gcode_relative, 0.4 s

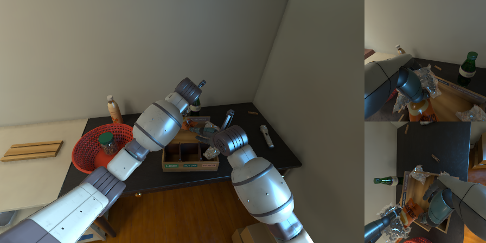R 695 19 968, 50 81 -30, 34 -50 -79, 46, tips 21 24 153, 30 90 155, 6 91 154. L 808 122 988, 23 -15 -96, -51 -86 1, 22, tips 21 -32 153, 29 -75 154, 6 -74 153. Base. Head 8 42. Camera 141 12 1532, 74 10 -67, 14 -99 0

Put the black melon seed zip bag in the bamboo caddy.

T1 G91 G1 X-21.1 Y-52.0 Z8.4 A-3.9 B-4.3 C5.0 S49.8
T1 M100 (middle) 0.2 1.3 0.2
T2 G91 G1 X3.1 Y-4.5 Z-5.4 A0.4 B0.3 C-2.5 S7.1
